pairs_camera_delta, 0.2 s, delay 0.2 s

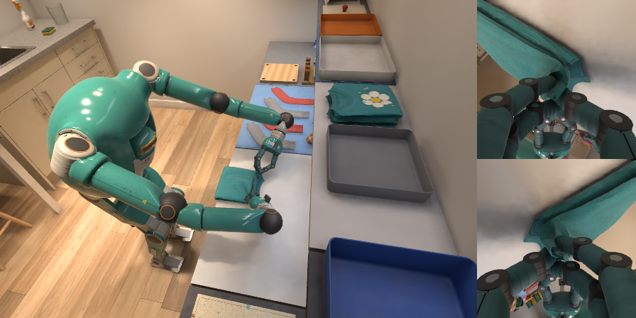R 64 146 1022, -13 -18 97, -87 -46 -20, 0, tips 0 -7 145, 12 6 147, -12 -6 143. L 93 47 1115, -45 89 -4, 87 45 20, 0, tips 0 5 146, 12 -8 148, -12 -1 145. Base. Camera 877, -7 -70 -71

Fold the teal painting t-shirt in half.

R: position x=-11 y=-1 z=+3 rotation rx=+0.3 ry=-1.1 rz=+1.1 thumb thumb_x=+0 thumb_y=+28 thumb_z=-18 index index_x=+0 index_y=-24 index_z=-14 middle middle_x=+0 middle_y=-16 middle_z=-11 | L: position x=-11 y=-1 z=+2 rotation rx=+0.2 ry=-1.3 rz=+1.3 thumb thumb_x=+0 thumb_y=-15 thumb_z=-8 index index_x=+0 index_y=+16 index_z=-7 middle middle_x=+0 middle_y=+8 middle_z=-4 | base forward=+0 left=+0 turn_left=+0.0
